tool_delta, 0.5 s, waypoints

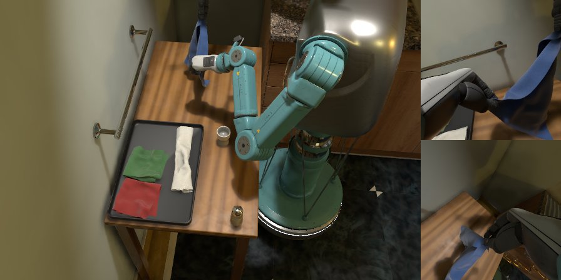R -32 809 1143, -9 92 -39, 8 39 92, 0, tips 15 44 122, 21 55 125, 5 54 124. L -45 926 993, -23 86 46, 97 21 9, 0, tips 13 -39 125, 18 -49 125, 5 -48 125. Base. Camera 1107, 0 81 59, 100 0 0

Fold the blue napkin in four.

R485503514520498503500t502513494i499489495m500497499 L490501458507478512501t505478491i502515493m500506497 B500500500
